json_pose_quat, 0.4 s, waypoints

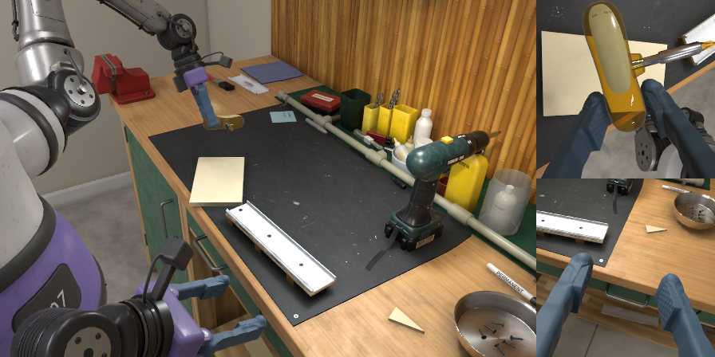R 430 10 1072, 44 77 -46, 81 -57 -17, 56. L 185 571 1017, 40 -21 -89, 52 -75 41, 28. Camera 571 -353 1513, -22 81 -55, 97 26 0
{"right": {"position": [0.430, 0.010, 1.072], "rotation": [0.300, -0.778, -0.357, -0.422], "gripper": 0.056}, "left": {"position": [0.185, 0.571, 1.017], "rotation": [0.166, 0.922, 0.310, 0.160], "gripper": 0.028}}

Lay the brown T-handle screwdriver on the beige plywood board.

{"right": {"position": [0.430, 0.010, 1.071], "rotation": [0.298, -0.777, -0.362, -0.420]}, "left": {"position": [0.176, 0.584, 1.017], "rotation": [0.065, 0.980, 0.091, 0.166], "gripper": 0.000}}
